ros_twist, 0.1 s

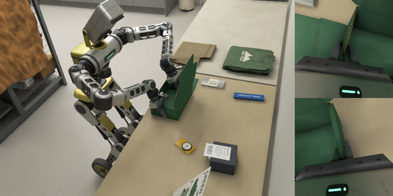R 494 -100 822, 41 1 -91, 2 -100 -1, 9. L 492 144 820, 44 1 -90, 4 -100 0, 26. Base. Camera 1006 -1095 1889, -41 65 -64, 89 45 -10

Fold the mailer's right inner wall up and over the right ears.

right_twist: {linear: {x: -0.004, y: 0.002, z: 0.030}, angular: {x: 0.00, y: 0.00, z: 0.00}}
right_gripper: {position: 0.006}
left_twist: {linear: {x: -0.046, y: -0.003, z: 0.129}, angular: {x: 0.01, y: 0.11, z: -0.01}}
left_gripper: {position: 0.026}
cmd_vel: {linear: {x: 0.000, y: 0.000}, angular: {z: 0.00}}
